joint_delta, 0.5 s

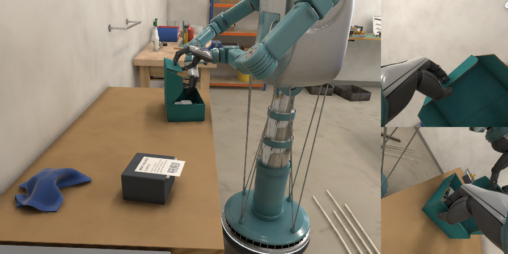R joints 50 45 -80 94 88 -35 -62, 413 -125 906, 21 8 -97, -2 100 8, 3, tips 15 37 124, 18 55 125, 4 56 125. L joints 47 14 -91 103 -42 -90 91, 476 -10 1055, 75 -1 -66, -66 0 -75, 20, tips 16 -31 124, 22 -65 125, 5 -67 125. Torso joints 446. Base. Camera 614 1260 1331, -14 -91 -40, -99 14 2

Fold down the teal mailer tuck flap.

R499497499495502500496497t503529486i502480491m501491496 L497498538515591506459529t500513501i498484499m498482500 B500500500
